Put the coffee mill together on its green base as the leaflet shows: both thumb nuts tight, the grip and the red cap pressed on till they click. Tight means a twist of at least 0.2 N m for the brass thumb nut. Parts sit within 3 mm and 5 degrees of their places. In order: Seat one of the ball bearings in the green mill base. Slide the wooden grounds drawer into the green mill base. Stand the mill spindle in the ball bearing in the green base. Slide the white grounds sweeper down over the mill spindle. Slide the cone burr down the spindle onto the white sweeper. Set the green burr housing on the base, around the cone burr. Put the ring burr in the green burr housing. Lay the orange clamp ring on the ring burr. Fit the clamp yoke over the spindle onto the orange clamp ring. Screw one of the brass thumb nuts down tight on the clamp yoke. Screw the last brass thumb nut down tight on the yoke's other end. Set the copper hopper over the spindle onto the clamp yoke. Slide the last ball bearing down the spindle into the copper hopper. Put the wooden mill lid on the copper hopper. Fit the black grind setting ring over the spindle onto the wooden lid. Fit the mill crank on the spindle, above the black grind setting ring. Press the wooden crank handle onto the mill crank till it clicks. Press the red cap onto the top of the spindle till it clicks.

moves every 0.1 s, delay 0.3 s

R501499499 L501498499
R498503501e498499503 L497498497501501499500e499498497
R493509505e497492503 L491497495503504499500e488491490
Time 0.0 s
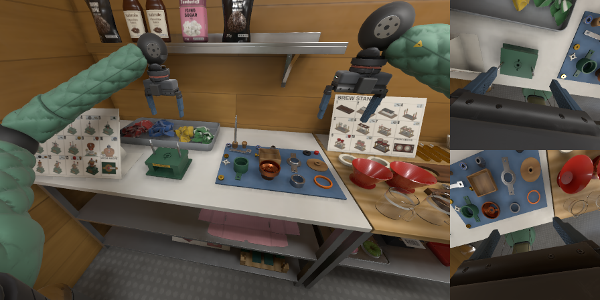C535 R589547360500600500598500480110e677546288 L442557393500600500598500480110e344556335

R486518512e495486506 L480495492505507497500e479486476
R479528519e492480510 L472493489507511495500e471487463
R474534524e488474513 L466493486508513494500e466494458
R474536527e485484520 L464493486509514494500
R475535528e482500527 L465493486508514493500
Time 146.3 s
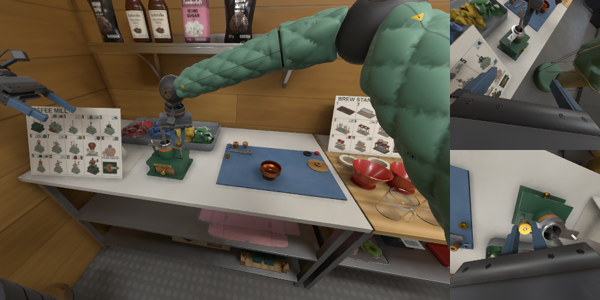C535 R452584381491600502402491485025e568487335 L372545361569572505523484404110e310552243

R501498498495556501500
R501498498494554501500
R501498498494556501500
R501498498495556501500e465480481
R501498498495556500500
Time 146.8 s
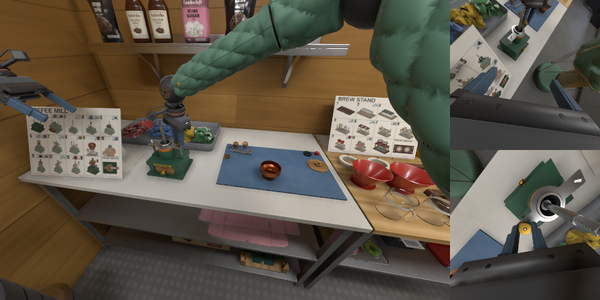C535 R452584382491600502436493576025e559474327 L372545361569572505523484404110e310552243

R501498498495552500500
R501497498496535500500
R501497498498513500500
hold
hold
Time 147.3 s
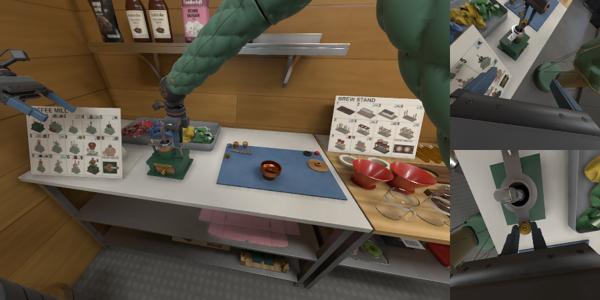C535 R452584382491600502527500596024e544462315 L372544361569572505523484404110e310552244

R501497498499499501515
R501497498499500501510
hold
hold
R500499499500497500500
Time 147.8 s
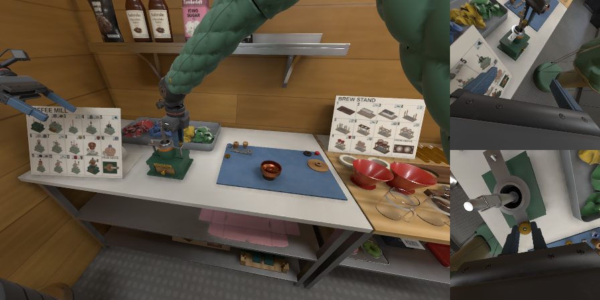C535 R452584381491600502532501595035e544462315 L372544361569572505523484404110e310552244

R500499499502479500500
R501499499504458499500
R502499499505447499500
R501499499505446500500
R500498499505445500500
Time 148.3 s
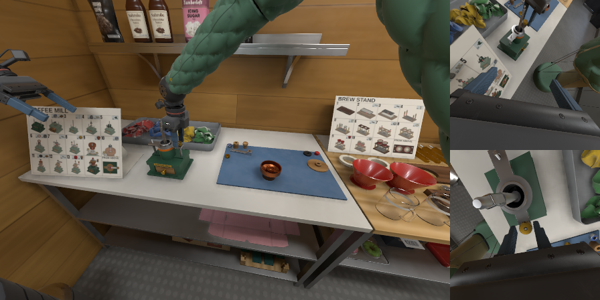C535 R452584381491600501512500599034e550466319 L372545361569572505523484404110e310552244

R500498499506445499500
R500498498506445499500
R501499498505445499500
R501499499505446499500
R501499499505446500500
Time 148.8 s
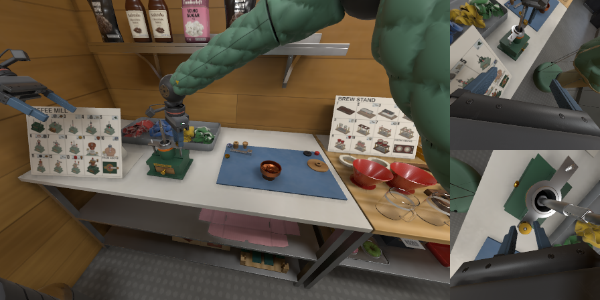C535 R451584381491600502423492563034e563479330 L372544361569572505523484404110e310552244

R500498498505446500500e509530516
R501498499505445500500
R500498498506444499500
R501499499506445499500
R501499499505445499500e502527512
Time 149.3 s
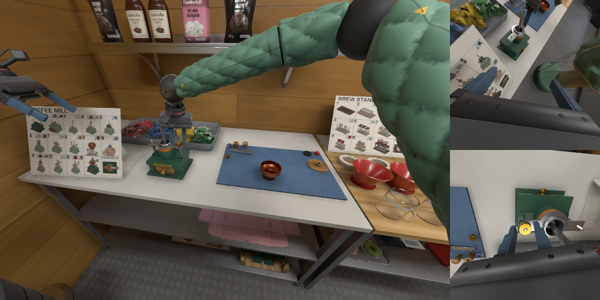C535 R452584381490600501406491467034e572493338 L372544361569572505523484404110e310552244

R501499499505445499500
R500499498505446500500
R500499499505446500500
R501499499505446499500e498523509
R501498499505445499500
